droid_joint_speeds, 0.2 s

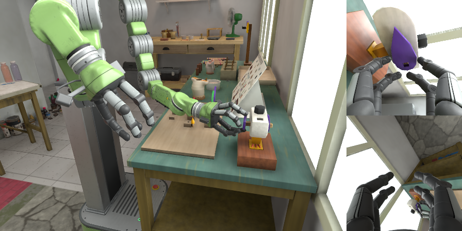R joints 62 2 57 81 102 -158 -120, 410 -551 274, 57 -2 -82, -69 53 -49, 44, tips 19 -30 147, 18 30 146, -18 30 146, -18 -30 147. L joints -45 19 -6 79 -66 -30 -111, 621 -197 127, 93 -35 -10, 1 -26 97, 56, tips 18 36 147, 18 -37 147, -18 -13 141, -18 13 141. Torso joints 691. Base. Camera 607 -933 490, -27 87 -41, 96 27 -4

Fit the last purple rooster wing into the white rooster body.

[0.00, 0.00, 0.00, 0.00, 0.00, 0.00, 0.00, 0.65, 0.000, 0.000, 0.000, 0.000, 0.000, 0.000, 0.000, 0.000, 0.000, 0.000, 0.000, 0.000, 0.00, 0.00, 0.00, 0.00, 0.00, 0.00, 0.00, 0.43, 0.000, 0.008, 0.000, 0.000, -0.005, 0.000, 0.000, -0.064, 0.014, 0.000, 0.066, 0.014, 0.000, 0.000, 0.000, 0.00]
